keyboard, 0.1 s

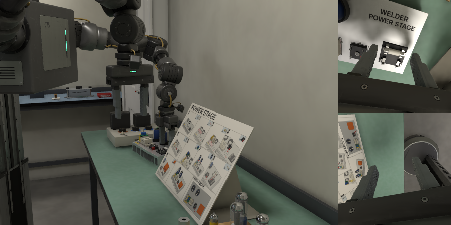R -100 178 910, 0 100 0, -88 0 -47, 60. L -13 409 1430, 0 100 0, 53 0 -85, 58. Base. Camera 490, 0 19 98, 100 1 0

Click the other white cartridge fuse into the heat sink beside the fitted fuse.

L> d8 r2 w8 q8
